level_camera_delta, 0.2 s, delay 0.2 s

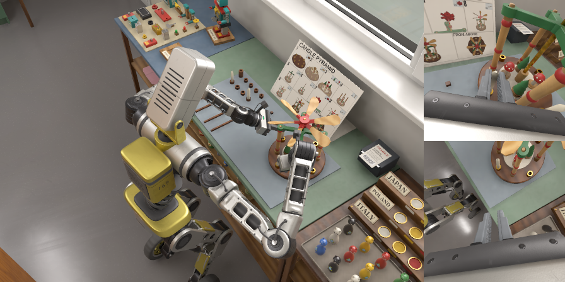R 229 1218 837, -7 94 34, 98 0 20, 13. L 256 1390 1173, 90 43 -1, -1 0 -100, 13. Base. Camera 1508, -3 78 62, 100 4 0

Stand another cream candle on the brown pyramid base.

R500500500 L502501500500500500495 B500500500
